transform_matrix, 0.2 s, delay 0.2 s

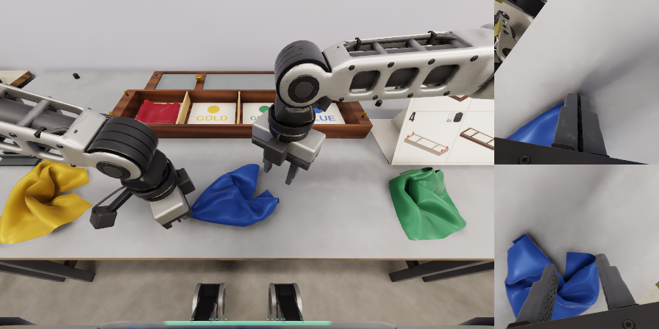R 353 -67 83, 0 0 -100, -58 -82 0, 42. L 288 131 30, 5 -9 -99, 87 50 0, 2. Base. Head 0 52. Camera 115 0 414, 61 0 -79, 0 -100 0
right matrix: 0.815 -0.579 0.005 0.353 -0.579 -0.815 -0.004 -0.067 0.006 0.000 -1.000 0.083; gripper: 0.042
left matrix: -0.498 0.866 0.051 0.288 0.861 0.501 -0.090 0.131 -0.103 -0.001 -0.995 0.030; gripper: 0.002
base: 0.000 0.000 0.000
head: 0.000 0.909

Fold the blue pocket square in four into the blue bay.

right matrix: 0.947 -0.323 0.007 0.347 -0.323 -0.947 -0.002 -0.054 0.007 0.000 -1.000 0.063; gripper: 0.031
left matrix: -0.497 0.866 0.050 0.288 0.861 0.500 -0.090 0.131 -0.103 -0.001 -0.995 0.030; gripper: 0.000
